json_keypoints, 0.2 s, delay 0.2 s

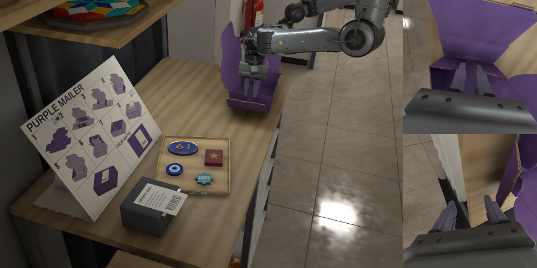R 412 -187 70, 41 41 -81, -20 91 36, 60. L 356 171 76, 1 0 -100, 99 12 1, 21. Base. Camera 16 1374 771, 33 -74 -58, -91 -41 1
{"right": {"points": [362.0, -236.6, 167.5, 419.5, -223.9, 55.5, 403.6, -150.6, 84.5]}, "left": {"points": [354.9, 171.0, 195.6, 376.1, 173.7, 75.7, 335.5, 168.7, 75.4]}, "base": [0.0, 0.0, 0.000]}

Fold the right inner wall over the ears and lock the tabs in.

{"right": {"points": [361.5, -237.2, 167.4, 419.0, -224.5, 55.4, 403.0, -151.2, 84.3]}, "left": {"points": [353.0, 168.8, 181.7, 367.3, 170.5, 61.8, 339.2, 167.0, 61.7]}}
